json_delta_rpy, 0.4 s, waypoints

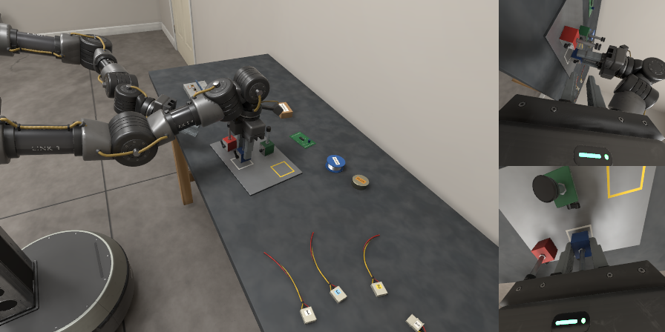R 717 -308 47, -7 0 -100, 4 -100 0, 30. L 608 -204 93, 69 -66 -28, 21 -19 96, 20. Camera 389 -892 605, 38 63 -68, 87 -48 4

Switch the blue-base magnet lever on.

{"right": {"position": {"x": -1.0, "y": 1.5, "z": -11.0}, "rotation": {"roll": 0.1, "pitch": 0.1, "yaw": 0.3}, "grip": 0.18}, "left": {"position": {"x": 0.7, "y": 0.7, "z": 0.1}, "rotation": {"roll": 0.3, "pitch": -0.2, "yaw": 0.1}}}
